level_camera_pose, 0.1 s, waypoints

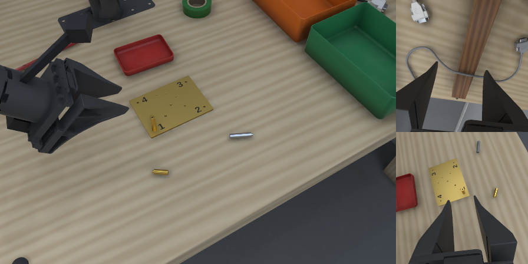R -117 411 338, 66 72 23, 35 -2 -94, 38. L 490 409 664, -1 100 7, 85 -2 53, 75. Camera 515, -1 83 56, 100 1 0
R471603334566572523535498406038 L623602416499600507585498553075

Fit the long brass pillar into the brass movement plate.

done
